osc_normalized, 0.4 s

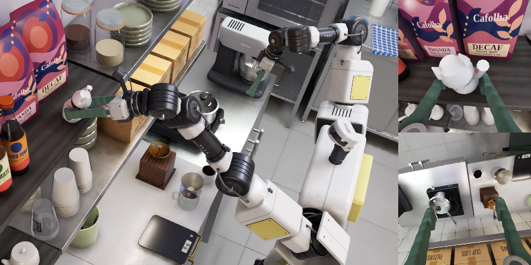R 398 -291 602, 17 1 -99, 0 100 1, 124. L 750 476 939, 89 18 -41, 6 -95 -29, 60. Camera 224 1296 1923, 15 -67 -73, -92 -37 15

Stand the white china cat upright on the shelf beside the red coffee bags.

[0.000, 0.000, 0.000, 0.000, 0.000, 0.000, -1.00, 0.015, 0.004, -0.035, -0.002, -0.004, -0.002, 0.13]
